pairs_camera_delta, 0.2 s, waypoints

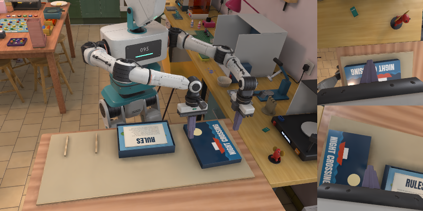R 153 142 1209, 1 90 43, -97 12 -23, 0. L 380 108 1251, -1 79 62, 24 60 -76, 0. Base. Camera 931, 5 -79 -61

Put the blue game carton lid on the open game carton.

R: position x=-2 y=+12 z=+9 rotation rx=+0.0 ry=+0.1 rz=-0.1 grip=+1 | L: position x=-3 y=+15 z=+9 | base forward=+0 left=+0 turn_left=+0.0
